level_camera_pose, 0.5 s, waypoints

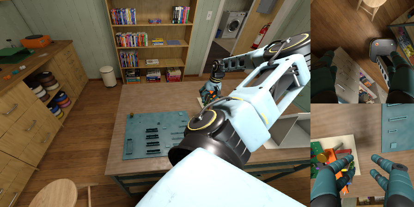R 326 487 554, 2 100 6, -100 2 4, 35, tips 19 -25 132, 19 26 131, -19 25 131, -19 -25 131. L -409 430 -232, 0 100 0, 58 0 82, 112, tips 19 66 131, 19 -66 131, -19 -66 131, -19 66 131. Base. Head -55 44. Camera 661, 0 70 72, 100 0 0
R581622389502600506400502504035t500500500i500500500m500500500r500500500 L398608192500600500558500582112t500500500i500500500m500500500r500500500 B500500500 E500500

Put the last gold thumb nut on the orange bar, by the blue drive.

R535629387498600503416500445035i500499500
